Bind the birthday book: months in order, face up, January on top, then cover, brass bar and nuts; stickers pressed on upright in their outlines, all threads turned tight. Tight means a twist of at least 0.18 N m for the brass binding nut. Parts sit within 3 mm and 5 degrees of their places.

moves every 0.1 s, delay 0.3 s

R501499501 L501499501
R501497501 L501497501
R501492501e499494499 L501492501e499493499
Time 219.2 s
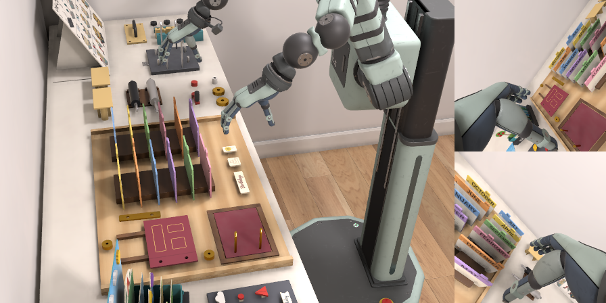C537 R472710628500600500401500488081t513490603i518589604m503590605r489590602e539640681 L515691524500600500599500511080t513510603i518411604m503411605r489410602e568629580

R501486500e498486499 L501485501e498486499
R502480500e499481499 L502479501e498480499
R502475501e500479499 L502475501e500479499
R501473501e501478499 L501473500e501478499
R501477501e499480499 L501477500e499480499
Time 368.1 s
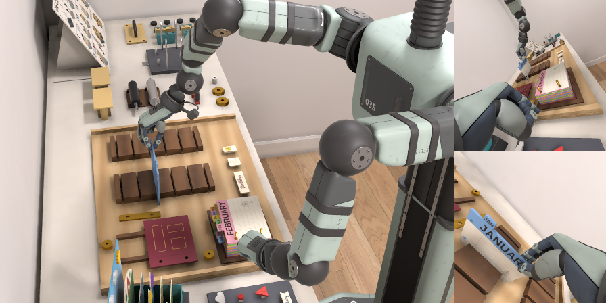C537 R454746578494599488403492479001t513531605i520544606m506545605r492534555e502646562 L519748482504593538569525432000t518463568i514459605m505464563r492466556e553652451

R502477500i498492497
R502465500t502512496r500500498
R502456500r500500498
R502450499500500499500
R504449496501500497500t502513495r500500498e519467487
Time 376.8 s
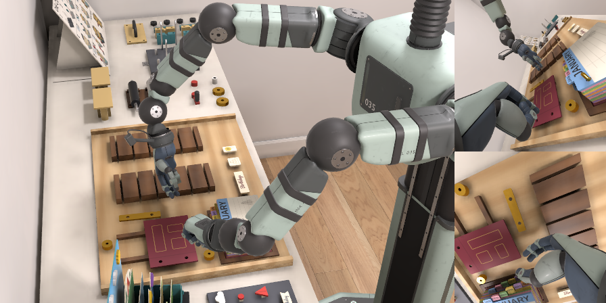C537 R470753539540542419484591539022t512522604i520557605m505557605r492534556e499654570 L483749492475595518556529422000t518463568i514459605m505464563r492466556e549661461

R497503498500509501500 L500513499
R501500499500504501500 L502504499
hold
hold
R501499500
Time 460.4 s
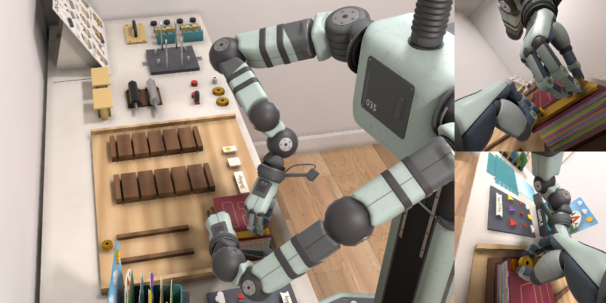C537 R524751507500600500438500421017t513525604i520553605m506556605r491536547e504685582 L503755508508580559532555422000t518463568i514458605m505464563r492466556e560698457

R503500499500514500500t499506498i499497499e494459433 Li500502499
R501500500501515500500t500505499m500493498e501444426
R500500501501519500500i500499500e516443422 Li499498501
R500499501501523500500t501508498i500498499m500491497e527454428
R500499502501526501500t501509497i500497499m500490496e532470443 Li500499500
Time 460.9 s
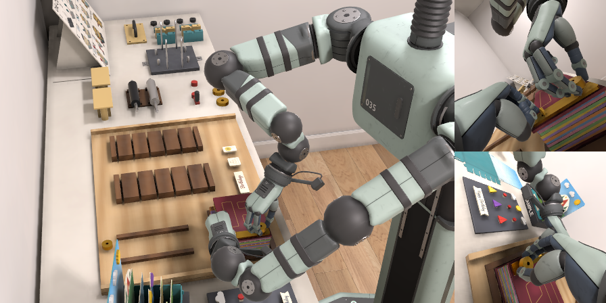C537 R524752507501600499420500440017t511524604i520553605m505556605r491536547e502672553 L502755508508580559531555422000t518463568i514459605m505464563r492466556e560698457

R500499502500525501500t501507498i500498499m500493497e528480459 Li500503499
R500499501500516500500t500502499i500499500m500498499e517489478
R501499501500506500500t499500500i500501500m500501500e508493491 Li501506498
Rt500499500m500501500
Rt500499500i500502500m500501500 Li500503499
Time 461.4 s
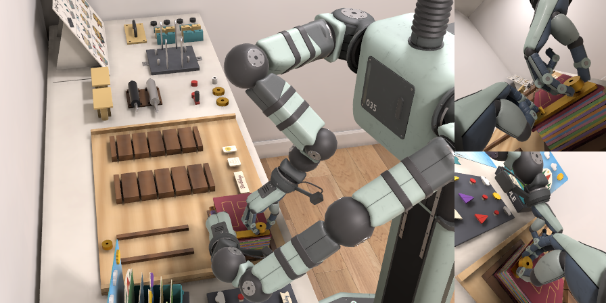C537 R523752507500600500402500478018t512524604i520553605m505556605r491536547e516656525 L503755508508580559532555422000t518463568i514457605m505464563r492466556e560698457

Rt500499500m500501500 Li501505498
Rt500497500i499504500m500503500
Rt500495500i500506500m500505500r500499502 Li500504499
Rm500503500r500499504 Li500503499
R501500501500498500500r500499504e499498501
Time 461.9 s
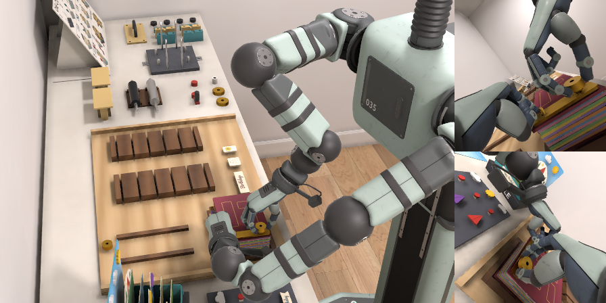C537 R523752508500600500402500479023t512522604i520555605m505558605r491536547e517655524 L503755508507580559532555422000t518463568i514458605m505464563r492466556e560698457

R501499501500485500500t501499500r500499505e499487504 Li501506498
R500500501500472500500r500499504e493479513
R500500502500467500500r500499504e486475525
R500499503500471500500
R501499502500475500500
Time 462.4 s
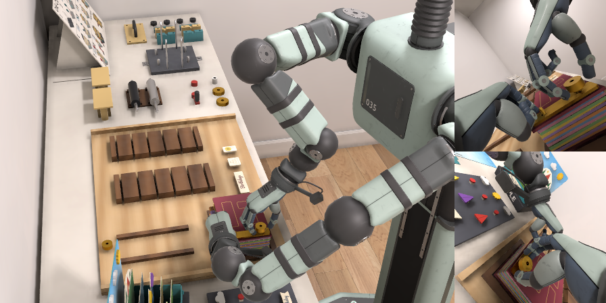C537 R523752508500600500409500459031t512517604i520561605m505561605r492534553e516651526 L503755508507580560532555422000t518463568i514459605m505464563r492466556e560698457

R501499501500477500500 Li501505498
R501499500500478500500
R501499500500476499500
R501499500500473499500
R501499499500470500500
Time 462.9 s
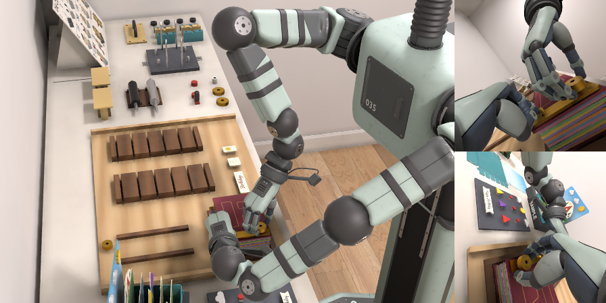C537 R523752509500600500441500419031t513517604i520561605m505561605r492534555e505645548 L502755508507580559532555422000t518463568i515460604m505464563r492466556e560698457

R501499499500467500500
R500499499500461500500
R501500500500452500500
R501500500500448500500
R501499500500447499500
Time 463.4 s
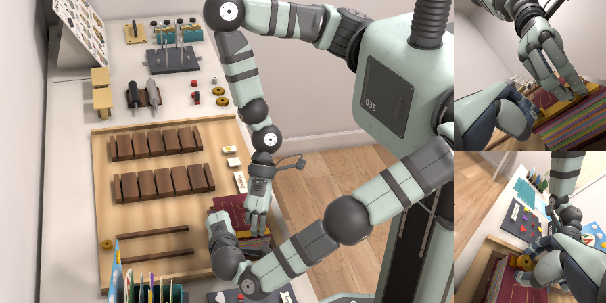C537 R523751508500600500492500400031t513517604i520561605m505561605r492534555e502643562 L502755508507580559532555422000t518463568i515460604m505464563r492466556e560698457

R501499499500448499500e505499475
R502499499500448500500
R502499500501448500500
R502499500501448500500 Li500505498
R502500499501448500500
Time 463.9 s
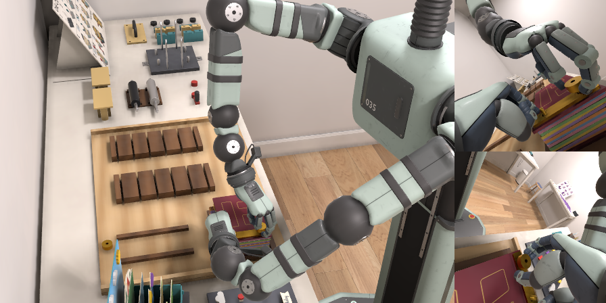C537 R523751508500600499579500438031t513517604i520561605m505561605r492534555e505641552 L502755508507580559532555422000t518463568i515461604m505464563r492466556e560698457

R502500500500451500500
R502499500500468500500
Li501504498
hold
Li501505498
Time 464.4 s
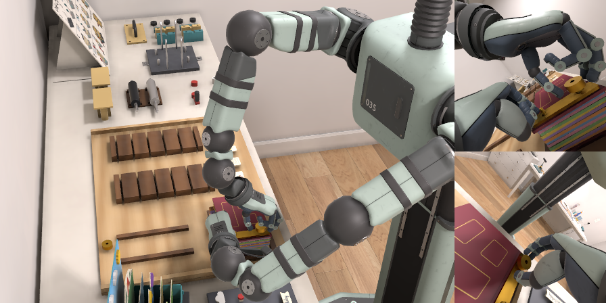C537 R523751508500600499598500520031t513517604i520561605m505561605r492534555e516641529 L503755508507580560531555423000t518463568i514460605m505464563r492466556e560698457

Li500503499
hold
Rt500503501i500498501m500496500 Li500504498
R501500502t500505501i500496501m500495500
Rt500505500i500496500m500495500
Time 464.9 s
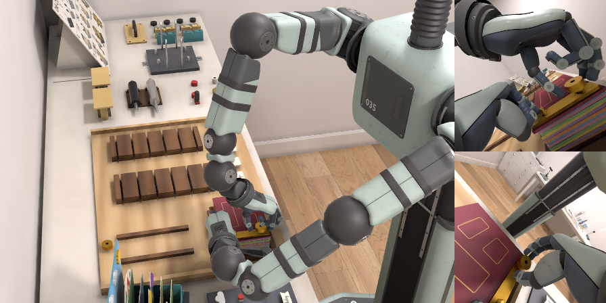C537 R523751508500600500598500521031t513517604i520561605m505561605r492534555e517641529 L502755508507580559532555422000t518463568i514460605m505464563r492466556e560698457

Ri500496500 Li500503498
R501500501500511500500t500510497i499495498m500495498
R501500500500532500500t502520493i499490497m500490496r500500498
R500500501500549500500t503525491i498488496m500488495 Li502509497
R500500501500554499500t503524491r500500497e475501551 Li502511496
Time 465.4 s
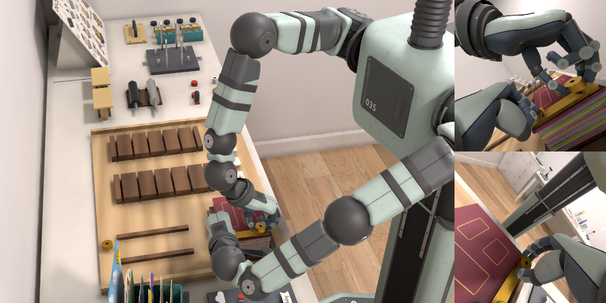C537 R523751508499600500600501508019t512524604i520555605m505556605r492534555e515641530 L503755508507580560532555422000t518463568i514458604m505464563r492466556e560698457

R501500501500555500500t504524490i498487496m499489495 Li502511495
R501500500500554500500t505526489i498486495m499488495r500500498 Li501509496
R501500500499554500500i498485495m499487495r500500498 Li501509496
R500500499499554501500t505523491i497487496m500488496r500500498
R500500499500554501500t504518494i498489497m500491497r500500498e494509521 Li502509495
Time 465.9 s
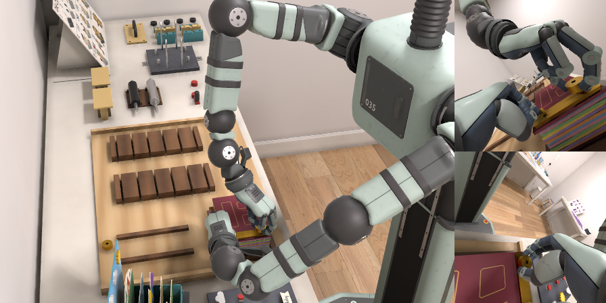C537 R523751508500600500567500426016t511526604i521555605m505555605r492534552e504641555 L502755508507580560532555422000t518463568i516463603m505464563r492466556e560698457

R500500499500554500500r500501498
R500500499500548500500t502516494i498491497m500493497r500501498 Li501507496
R500500499500537501500t501514495m501494497r500501498e501506484
R500500499500528501500t501512496i498492498m501494498
R500500500500525500500t501513496i498491498r500501499
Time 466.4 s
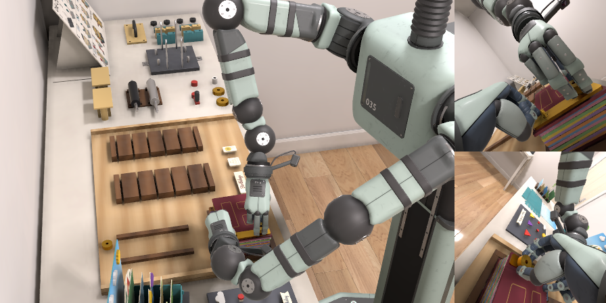C537 R523751508501600500469500405017t514526604i521556605m504555605r492535549e502645562 L502755509507580559531555422000t518463568i515465602m505464563r492466556e560698457

R501500500500524500500t502518494i498489497m500492497r500501499
R501500499500523500500t501516495i498490497m499493497 Li502508496
R501500499500523500500t501513496i499492497m499494498
R500500500500523500500t502515495i499491497
R500500500500523500500t503518494i498490497m500493497
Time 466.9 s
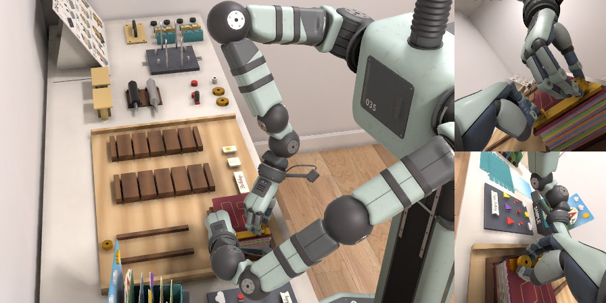C537 R523752508500600500433500426017t512525604i520555605m505555605r491536547e506645545 L502755508507580560531555423000t518463568i515464603m505464563r492466556e560698457

R500500500500525500500t504520493i498489497m500491497
R500499500501533501500t504521492m500491496
R500499500501541501500
R500500500500548501500e528500472
R500500501499552500500t503520493m500492497
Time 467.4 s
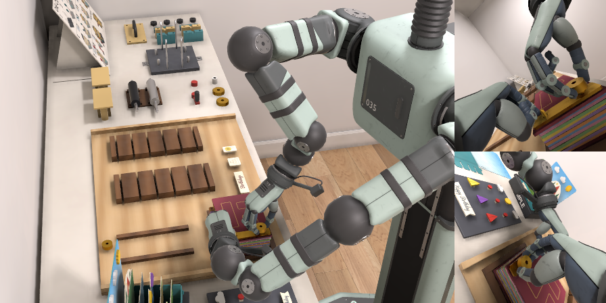C537 R523752508501600500406501465017t512525604i520555605m505554605r491536547e518650524 L502755508507580560531555422000t518463568i515465603m505464563r492466556e560698457

R500499501500554500500e510500491
R500500502500555500500t503518494i498490497m500493498e507501494
R500500502500555500500t502511497i499493498m500497499e505501496
R500499503500555500500
R500500503500540499500t501506499i499497499m500498499
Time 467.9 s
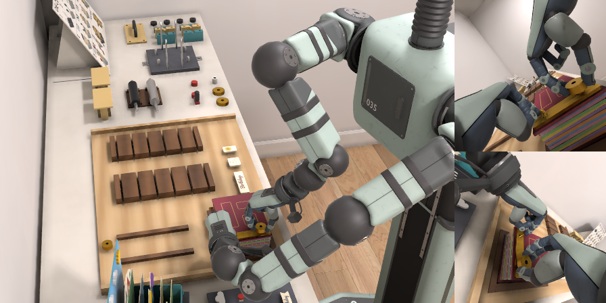C537 R523752508500600500418500557017t512525604i520555605m505554605r491536547e528650515 L502755508507580560531555423000t518463568i515464603m505464563r492466556e560698457

R500500503500518499500t500501500i499500500m500499500
R501499502500490500500t500501500i500501500m500501500
R501500501500463500500t500501499i500502500
R500500501500449500500t500500499m500502500
R500499500500445500500i500502500m500502500e505492498
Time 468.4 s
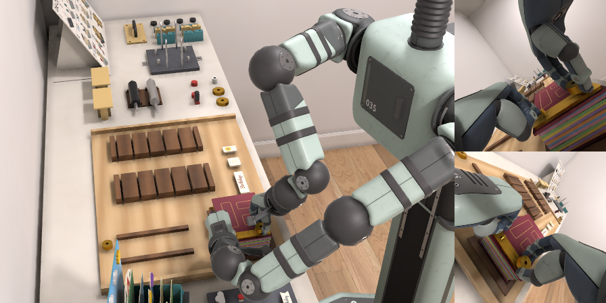C537 R523752508500600499455500590020t512522605i520556605m505554605r491536547e526652515 L502755508507580560531555423000t518463568i515464603m505464563r492466556e560698457

R500499500500445500500t499496500i500505500m500506500r500500501
R501500500500445500500t500495500i500504500m500505500r500499504e492498507
R501500500500448501500t500496500r500498505e482501514
R501500500500454500500t500498500r500498506e475502522
R500500500500458500500m501501500e466501534
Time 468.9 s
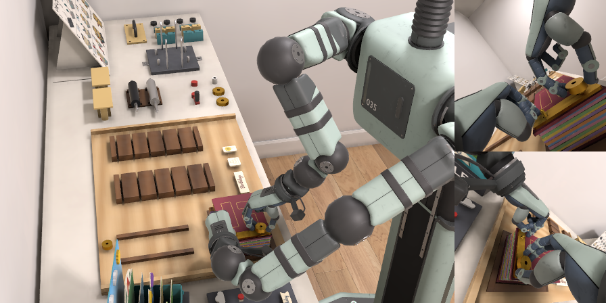C537 R523752508500600500401500510028t512519604i520560605m505560605r491536548e528647515 L502755508507580560531555423000t518463568i515465603m505464563r492466556e560698457

R500500500500467500500r500500503
R500500501500474500500r500500502
R501499500500477500500
R501499500500478500500 Li502507496
R500499500500478500500e477497551
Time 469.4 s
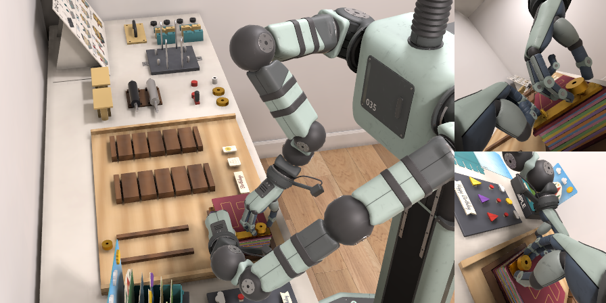C537 R523752508501600500418501443031t512517604i520561605m505561605r492534554e514646531 L502755508507580560531555423000t518463568i515465602m505464563r492466556e560698457

R500499500500476500500
R501500500500475500500
R501499499500475500500
R501499498500475500500
R501500499500467500500 Li502507496
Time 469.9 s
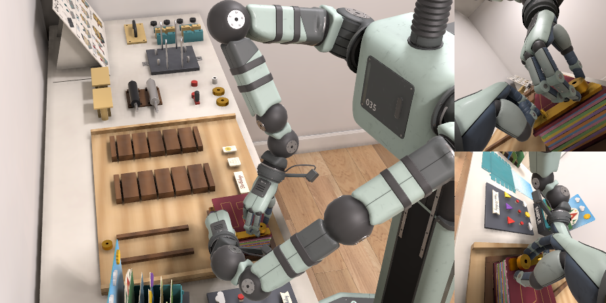C537 R523752509500600501453501412031t512517604i520561605m506561605r492534555e503645554 L502755509507580560531555422000t518463568i515465602m505464563r492466556e560698457

R501500499500455500500
R500499499499448500500
R500499500500445499500e503494492
R501499500501444499500
R502500500500445500500
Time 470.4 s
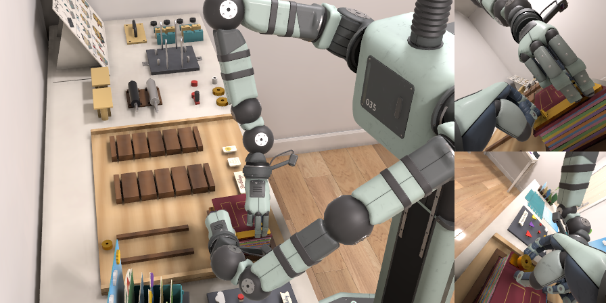C537 R523751508499600500517500401031t512517604i520561605m506561605r492534555e502643563 L502755509507580559531555422000t518463568i515465602m505464563r492466556e560698457

R502499500500445500500
R502499500501445500500
R503500500501446500500
R503500500501446500500
R502499500501460500500
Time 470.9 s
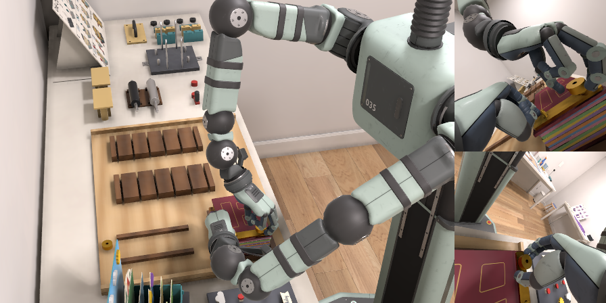C537 R523751508499600499594500465031t512517604i520561605m506561605r492534555e508641545 L502755509507580560531555423000t518463568i515465602m505464563r492466556e560698457

R501499500500483499500
hold
R500500502500500500500
R501500501
hold
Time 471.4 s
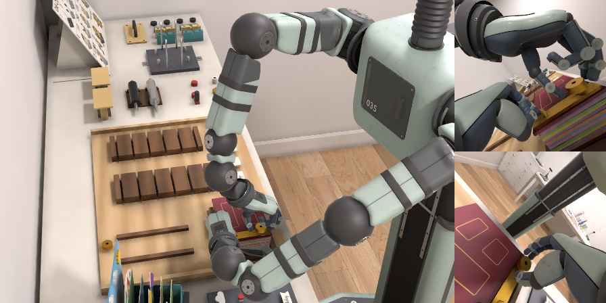C537 R523751508501600500598500521031t512517604i520561605m506561605r492534555e516642529 L502755508507580560531555423000t518463568i515465602m505464563r492466556e560698457

R501500499t500503500i500497500m500497500
R501500499t500505500i500496500m500496500
R501500500500501500500i500496500m500496500
R501500500t500504500i500496500m500496500
R501500500500515500500t500503500i500496500m500496500
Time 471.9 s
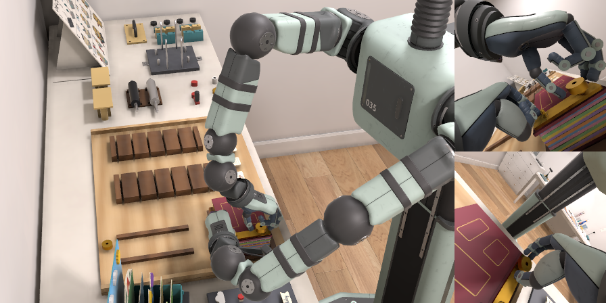C537 R523751509500600500598500521027t513519604i520559605m506559605r492534555e516642529 L502755508507580560531555423000t518463568i515465602m505464563r492466556e560698457

R501501500500537500500t500499500i500499500m500499500
R500501501500551500500t501512497i499495499m499495498r500500499
R499500501500554500500t502522493i499491497m499491496r500500497e476501552
R499499500500554500500
R500499499500554500500t502521492i498489496m500487495
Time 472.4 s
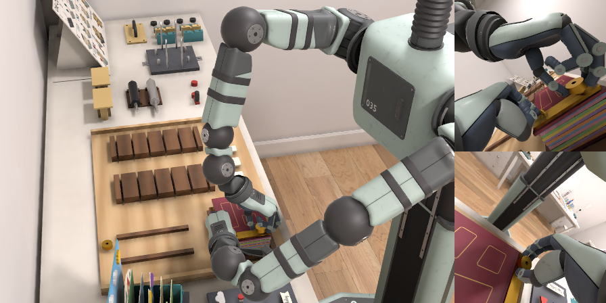C537 R523752508500600500597500474020t512522604i520555605m505556605r492534555e509641541 L502755508507580560531555423000t518463568i515465602m505464563r492466556e560698457

R500499499500554501500t502522491i498488496m500486494r500500498
R500499498499554501500t503526489i497485495m500483493r500500498
R499500499499554501500t503524490i498486495r500500498
R499500499500555501500t502524490m499484494r500500498
R499499499500547501500t501519493i499490497m499489496r500501498e499508491
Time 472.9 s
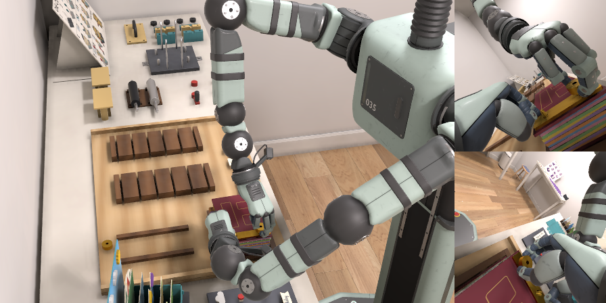C537 R524752508500600500529500404017t513526604i520554605m506556605r492534551e502643562 L502755508507580560531555422000t518463568i515465602m505464563r492466556e560698457

R499500500500534501500t500517494i498491497r500501498e500508488
R499500500500527500500t499512496i499494498m499492497r500501498
R499500500500525500500t499509498i499496499m499494498
R500500500500524501500i499495499r500501499
R500500500500523501500t499510497m500493497r500501499
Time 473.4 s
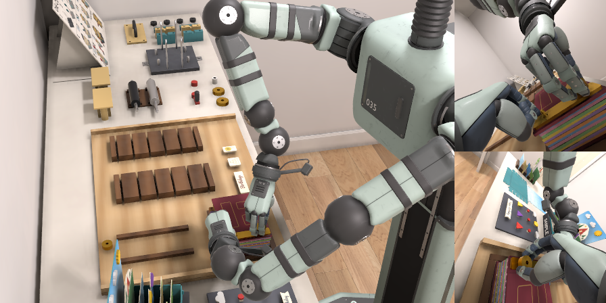C537 R524752508501600500453500412017t514525604i520554605m506556605r492535548e502647558 L502755508507580560531555423000t518463568i515465602m505464563r492466556e560698457

R500500500500522500500t499512496i499494498m500492497
R500500501500523500500t499511496
R500499501500523500500
R500499500501526500500t501515495i498493498m499490496
R500499501501535500500t502520493i498492497m499488495e530505461
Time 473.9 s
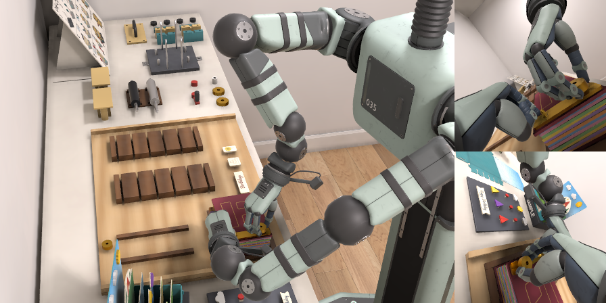C537 R524752508501600499418500442018t512524604i520553605m506556605r491536547e510649536 L502755508507580560531555423000t518463568i515465602m505464563r492466556e560698457

R500499501500542501500i498491497e533498463
R500499501500549501500t502521493e527499473
R500499502500553500500i499490497m500487495e520498483
R501499503500555500500
R501499503500555500500t501519493i498491497m500488495e506502495
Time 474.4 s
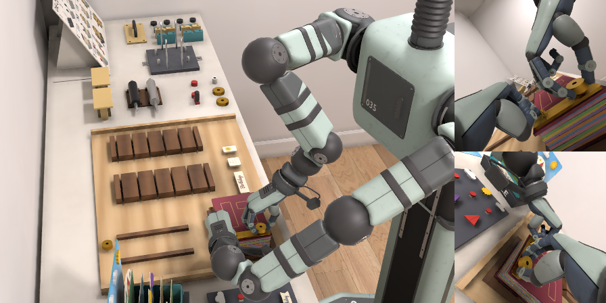C537 R523752508500600500400500503017t512525604i520553605m505556605r491536547e525650517 L502755508507580560531555423000t518463568i515464602m505464563r492466556e560698457

R501499503500555500500t501517495i498493498m499490496
R501499503500553500500t500513496i498494498m499492497e496505502
R502499503500536499500t500506499i500497499m500497499e497500502
R502499503t500501500i501500500m501500500
R502499502500484499500t500500499m500501500
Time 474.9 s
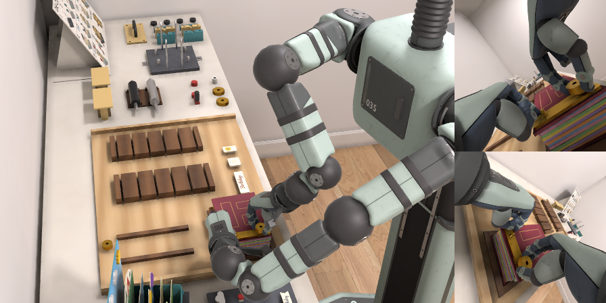C537 R523752508499600499451500587017t513524604i520553605m506555605r492536547e527652515 L502755508507580560531555423000t518463568i515464602m505464563r492466556e560698457

R502499502500459500500i500501500m500501500
R501500501500446500500t499500500i500501500m500501500e508493496
R500500500501445500500t499499500i500502500m500503500e495499504
R500500500500444500500t499495500i500505500m500505500r500499502e493499506
R500500499500445500500i499506500r500499504
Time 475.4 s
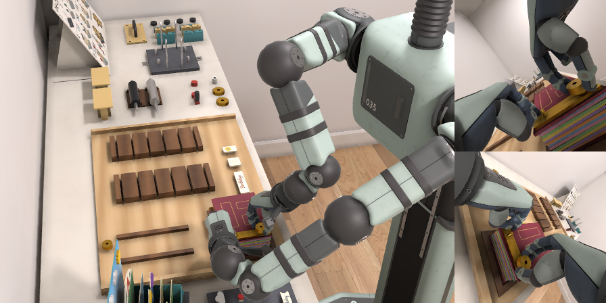C537 R524752508500600500417500555022t513522604i521556605m506557605r492536547e530648513 L502755508507580560531555423000t518463568i515465602m505464563r492466556e560698457

R501499500500450500500t500497500i499504500m499502500r500498505e484499514
R501499500500454500500r500499505e473501524
R500500500500459500500r500499505
R500500500499467500500
R500499500499475500500
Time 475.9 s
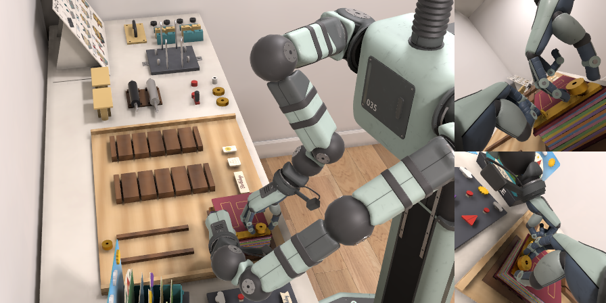C537 R524752508501600501407501464031t513518604i520561605m505561605r492534552e523648520 L502755508507580560531555423000t518463568i515465602m505464563r492466556e560698457

R500499500500478500500
R500500500500478500500
R501500501500477500500e477497548
R501499500500476500500
R501499499500475500500
